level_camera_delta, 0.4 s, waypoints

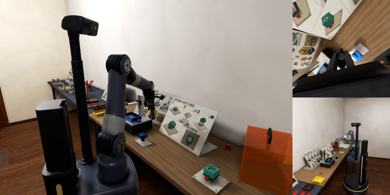R 41 440 1149, 16 94 30, 5 29 -95, 24. Base. Camera 649, 0 27 96, 100 1 0

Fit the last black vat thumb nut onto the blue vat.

R444492573481421490476 B500500500
